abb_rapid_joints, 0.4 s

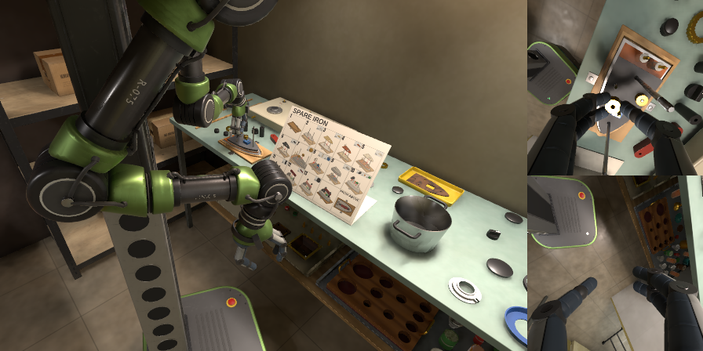R joints -3 -48 130 0 -104 1, 161 -217 152, 31 1 -95, 95 4 31, 49, tips 0 -34 146, 12 32 147, -12 32 147. L joints 58 -9 96 9 -48 166, 297 541 92, 0 0 -100, 68 73 0, 12, tips 0 14 145, 12 -14 146, -12 -15 146. Torso joints 827. Base. Camera -28 -694 775, 28 76 -59, 95 -31 4
T_ROB_R: MoveAbsJ [-2.9,-48.2,130.2,0.2,-104.1,0.7], vmax, fine, tool0;
T_ROB_R: g_MoveTo 49.3;
T_ROB_R: Set_thumb [0.0,-33.9,145.8];
T_ROB_R: Set_index [11.5,32.5,146.7];
T_ROB_R: Set_middle [-11.5,32.5,146.7];
T_ROB_L: MoveAbsJ [57.7,-9.3,96.0,9.0,-47.5,165.8], vmax, fine, tool0;
T_ROB_L: g_MoveTo 12.0;
T_ROB_L: Set_thumb [0.0,14.2,145.3];
T_ROB_L: Set_index [11.5,-14.4,146.5];
T_ROB_L: Set_middle [-11.5,-15.4,146.4];
Set_torso [827.0];
Set_base [0.0,0.0,0.0];

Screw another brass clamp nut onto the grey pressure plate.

T_ROB_R: MoveAbsJ [-3.0,-48.2,130.2,0.2,-104.1,0.8], vmax, fine, tool0;
T_ROB_R: g_MoveTo 49.5;
T_ROB_R: Set_thumb [0.0,-34.2,145.9];
T_ROB_R: Set_index [11.5,32.8,146.7];
T_ROB_R: Set_middle [-11.5,32.8,146.7];
T_ROB_L: MoveAbsJ [59.0,-8.1,93.0,8.3,-46.0,167.1], vmax, fine, tool0;
T_ROB_L: g_MoveTo 0.3;
T_ROB_L: Set_thumb [0.0,5.4,142.2];
T_ROB_L: Set_index [11.5,-6.6,143.4];
T_ROB_L: Set_middle [-11.5,-7.4,143.4];
Set_base [-0.1,0.1,0.0];
